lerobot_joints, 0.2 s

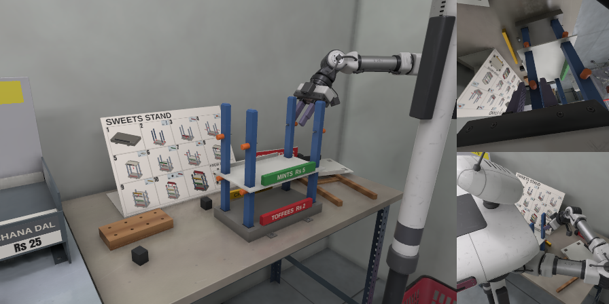R joints 48 92 -87 131 -63 57 142, 524 244 254, -27 59 -76, -91 -41 0, 30. Torso joints 664. Base. Camera -376 635 457, 93 -18 -31, -19 -98 1
{"j1.pos": 47.5, "j2.pos": 92.1, "j3.pos": -87.4, "j4.pos": 131.1, "j5.pos": -63.3, "j6.pos": 56.8, "j7.pos": 142.3, "grip.pos": 27, "t1.pos": 663.9, "forward.pos": 0.0, "left.pos": 0.0, "turn_left.pos": 0.0}

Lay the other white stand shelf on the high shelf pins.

{"j1.pos": 50.0, "j2.pos": 94.2, "j3.pos": -83.4, "j4.pos": 129.0, "j5.pos": -58.8, "j6.pos": 61.6, "j7.pos": 140.2, "grip.pos": 27, "t1.pos": 664.0, "forward.pos": -0.2, "left.pos": 0.1, "turn_left.pos": 0.0}
